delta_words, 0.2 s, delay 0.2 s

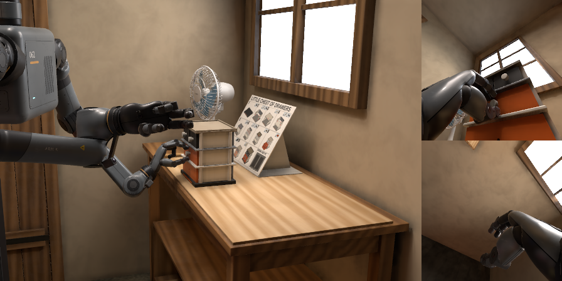R -75 164 917, 52 -12 -84, 83 -15 54, 50, tips 17 14 124, 27 80 125, 6 80 125, -13 40 67. L -91 400 1627, 95 0 31, 9 95 -29, 23, tips 17 -28 124, 25 -67 125, 6 -67 124, -13 -40 66. Base. Camera 1262, 0 21 98, 100 -1 0

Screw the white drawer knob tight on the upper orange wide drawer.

R right 0 open 1t500500500i500500500m500500500r500500500 L right 0 tipaway 0 close 10t500496500i499506500m500505500r500500500 B500500500
